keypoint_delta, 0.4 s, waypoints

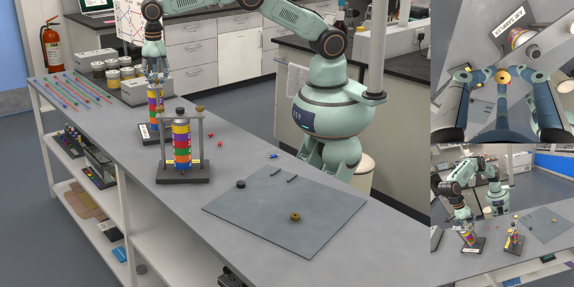R -229 525 1627, -1 100 0, 77 1 64, 23, tips 0 -19 146, 17 10 146, -18 10 146. Base. Camera 783, -1 44 90, 100 2 0

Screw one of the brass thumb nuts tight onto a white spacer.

R500500500482499506519499496t500492500i507504500m494504500 B500500500
